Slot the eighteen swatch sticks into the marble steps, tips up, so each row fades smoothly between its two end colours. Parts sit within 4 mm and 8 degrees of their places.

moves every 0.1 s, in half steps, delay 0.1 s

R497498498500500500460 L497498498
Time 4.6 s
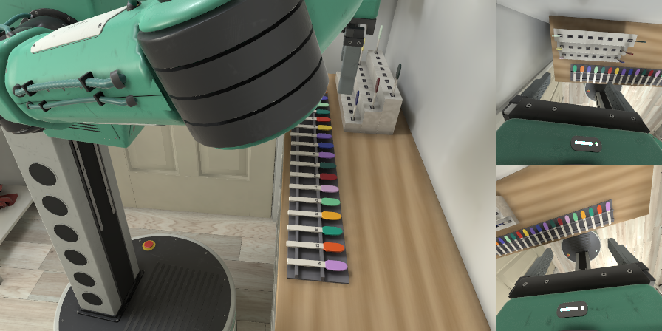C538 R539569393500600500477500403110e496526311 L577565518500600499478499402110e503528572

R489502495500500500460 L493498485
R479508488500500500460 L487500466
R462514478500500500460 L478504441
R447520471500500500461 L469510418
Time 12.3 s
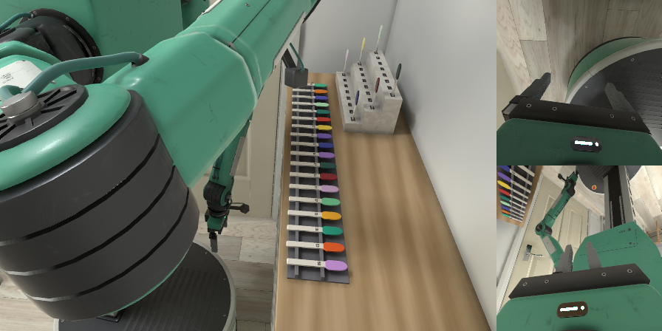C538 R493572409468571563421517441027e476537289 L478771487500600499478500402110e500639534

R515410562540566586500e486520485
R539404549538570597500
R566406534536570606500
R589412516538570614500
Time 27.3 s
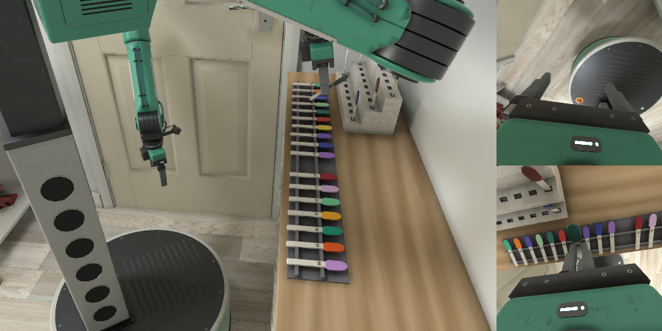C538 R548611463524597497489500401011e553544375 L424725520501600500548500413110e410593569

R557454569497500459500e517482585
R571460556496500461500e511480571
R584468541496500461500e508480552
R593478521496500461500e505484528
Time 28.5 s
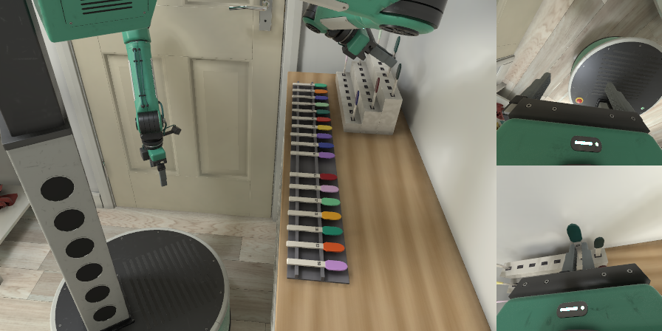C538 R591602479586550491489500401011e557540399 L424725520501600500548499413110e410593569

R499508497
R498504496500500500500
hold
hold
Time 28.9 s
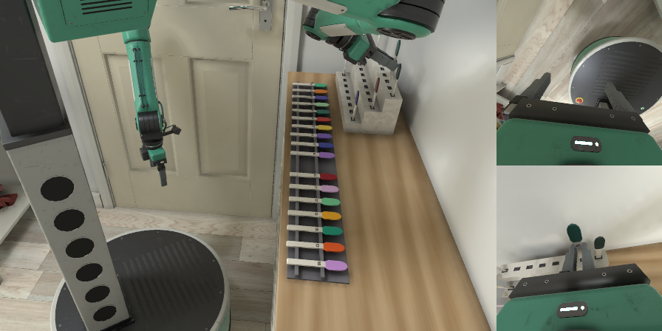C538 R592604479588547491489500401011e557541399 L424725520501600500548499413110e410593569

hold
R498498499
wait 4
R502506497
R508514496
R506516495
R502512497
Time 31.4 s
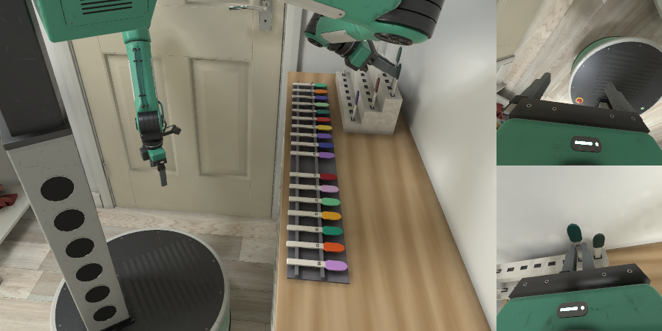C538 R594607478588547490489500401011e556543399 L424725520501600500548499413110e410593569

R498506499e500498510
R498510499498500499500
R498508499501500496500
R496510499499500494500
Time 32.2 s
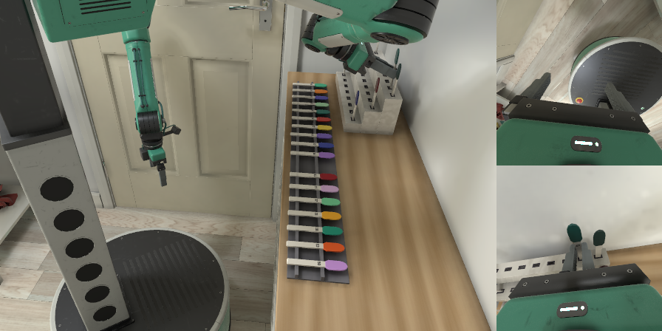C538 R593608478590543489489499401011e556544401 L424725520501600500548499413110e410593569

R498504499
R498498499
R499492497501498506500
R499488497
R499488497501500503500
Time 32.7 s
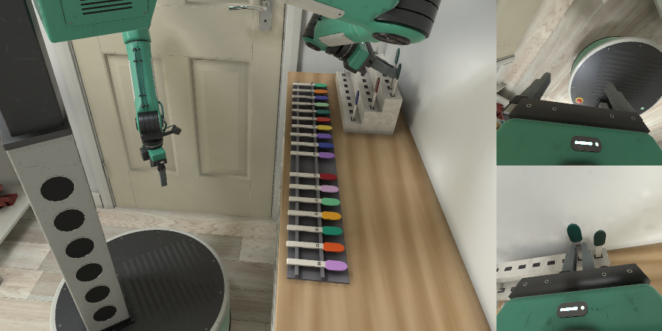C538 R594608478589545490489499401011e556544400 L424725520500600500548499413110e410593569

R498492499501500503500
hold
hold
hold
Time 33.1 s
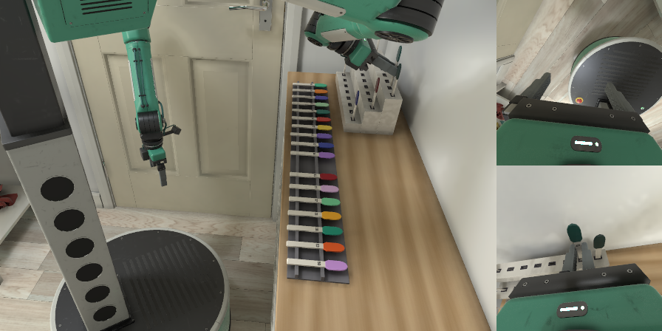C538 R594607478588547490490499401011e557543399 L424725520501600500548499413110e410593569

hold
R498502499
R498504499
R498508499
R498510499
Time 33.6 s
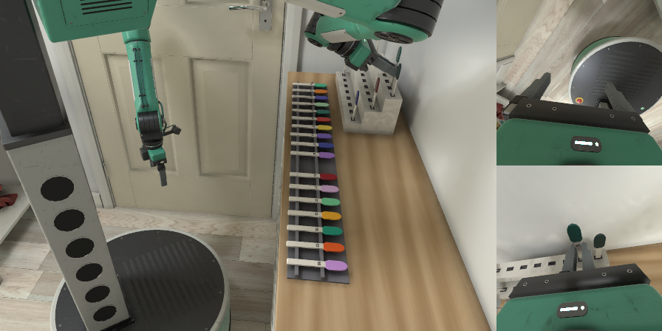C538 R594607478588547490490499401011e556543400 L424725520501600500548499413110e410593569

R496512499499500497500
R496508499499500494500
R497510498
hold
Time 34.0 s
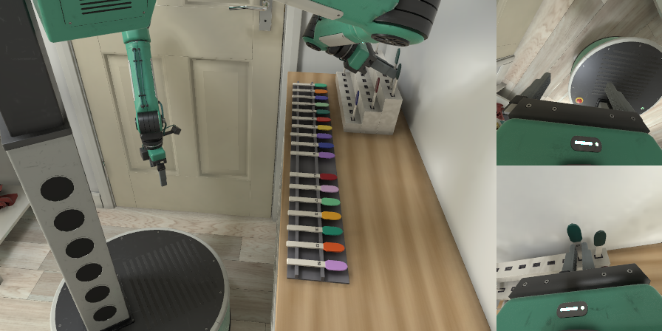C538 R594608478589544490489499401011e556544401 L424725520501600500548499413110e410593569

hold
R498506499e501496506
R498502499
R498498499
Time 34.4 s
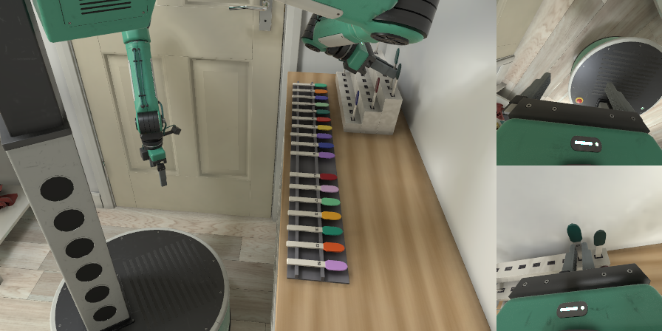C538 R594608478589543490489498401011e556544401 L424725520501600500548499413110e410593569

R497492498502500504500
R498488496502500504500
R499488497501500503500
R499492497501500503500
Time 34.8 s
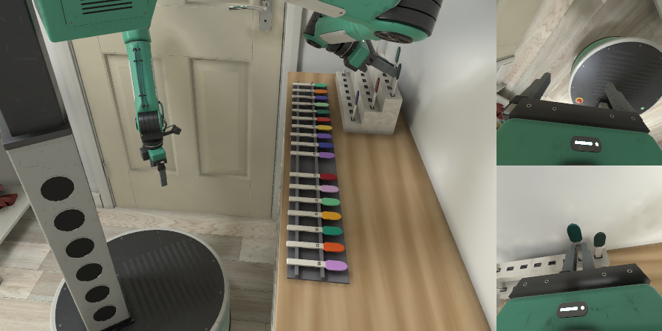C538 R594607478588546490489499401011e556543400 L424725520501600500548499413110e410593569

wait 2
R500498500
hold
R498498499
hold
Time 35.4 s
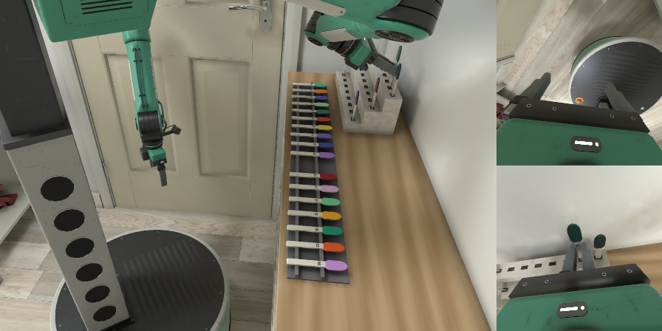C538 R594607478588547490489499401011e557542400 L424725520501600500548499413110e410593569

hold
R497502498
R497506498
R497508498
R497510498
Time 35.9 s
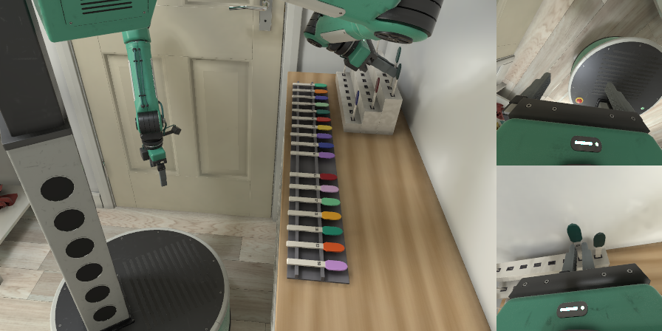C538 R593608478588547490489499401011e556543400 L424725520501600500548499413110e410593569

R497510498499500497500
R497508498
R498504499499500497500
hold
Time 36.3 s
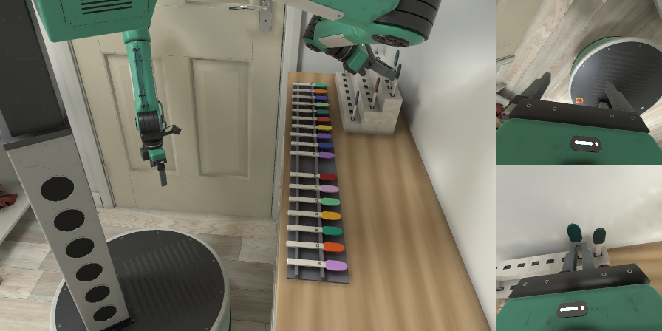C538 R593610478589545490490499401011e556544400 L424725520501600500548499413110e410593569

hold
hold
R497506498
R497516498499500497500
R498520499e496508512
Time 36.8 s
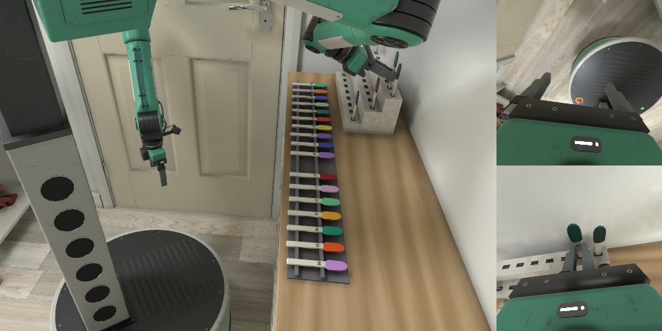C538 R593610478589545490489499401011e556545401 L424725520501600500548499413110e410593569

R498516499
hold
R497502498
hold
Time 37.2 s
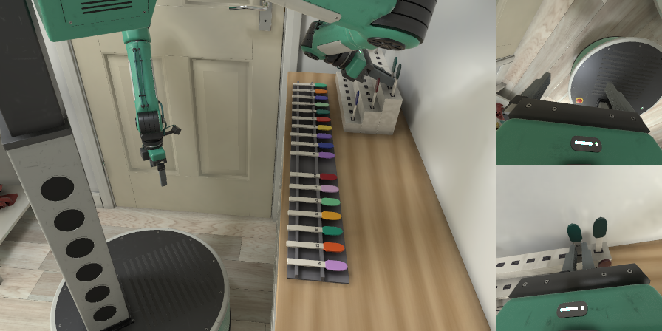C538 R593614478589544490489499401011e555546402 L424725520501600500548499413110e410593569

hold
R498498499500500500510
R498498499500500500508
hold
hold
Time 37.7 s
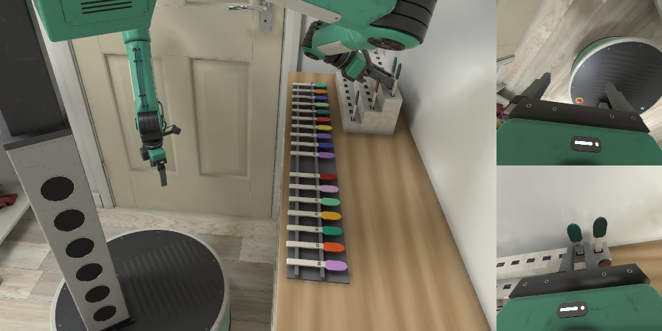C538 R593614478589544490490499401019e555546402 L424725520501600500548499413110e410593569

R491496499502500508500
R481492499504500519500
R467486502504500529500
R454484502504500537500
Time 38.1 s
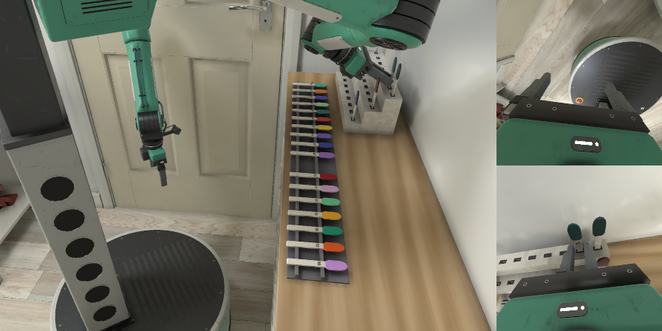C538 R591613478585552491490499401019e555546400 L424725520501600500548499413110e410593569

R443482504504500539500e506482485
R438484505504500539500e505484489
R435488506504500539500
R435492506503502541500
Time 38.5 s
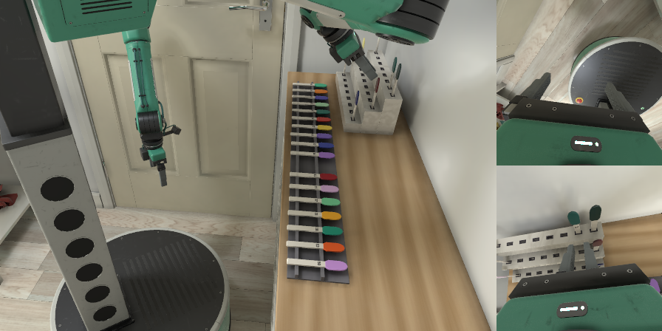C538 R579610480567574493490499401019e557542397 L424725520501600500548499413110e410593569

R433492505503502541500
R433496505506500541500
R433502505506500541500e498506492
R435506506504500539500e498508496
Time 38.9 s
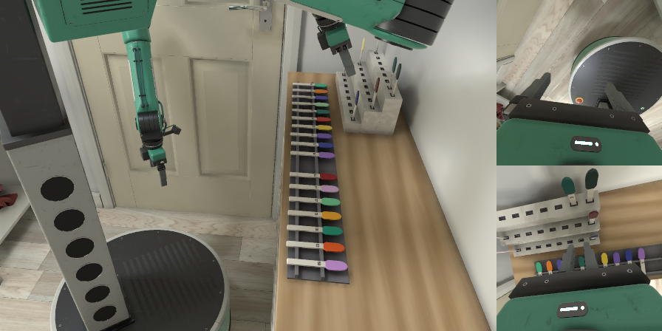C538 R565609481542591495489500401019e556543394 L424725520501600500548499413110e410593569

R437514510504500539500e496514499
R440526509504500539500
R447538510504500539508
R455546508506500541500
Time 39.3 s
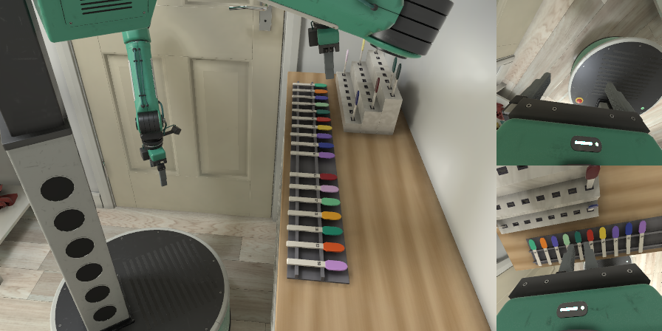C538 R552614483515599498489499401019e555546393 L424725520501600500548499413110e410593569

R463552508506500541500
R468554507504500539500
R474554506504500539500
R479550505506500541500
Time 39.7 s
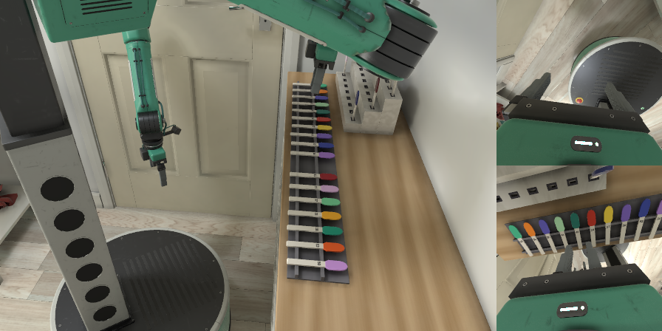C538 R545625485485599501489500401027e552554393 L424725520501600500548499413110e410593569

R485544504505500538500
R489534502504502532500
R493524500503502527500
R496514499502500518500
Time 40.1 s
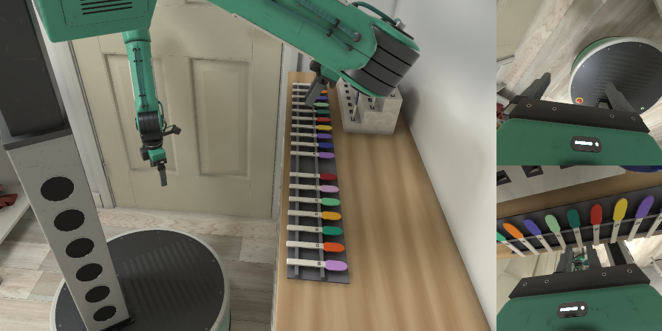C538 R542633486462592504489500401027e549562394 L424725520501600500548499413110e410593569

R497506501502498511500
R498502499
hold
hold
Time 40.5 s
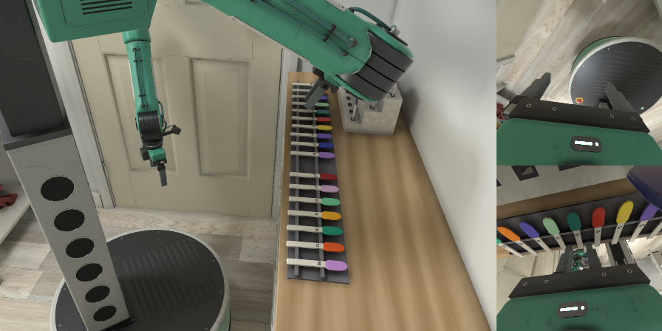C538 R542635486453588505489500401027e547564395 L424725520501600500548499413110e410593569

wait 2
R498510499
R499522497
R499526497
R501522498e498504510
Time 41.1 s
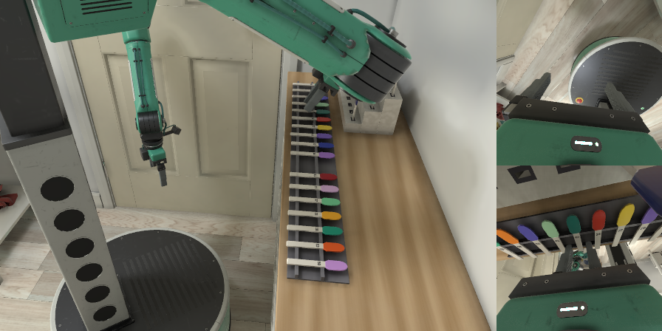C538 R542638486453588505489500401027e547565396 L424725520501600500548499413110e410593569

R500514500
R498508499
hold
R498500499
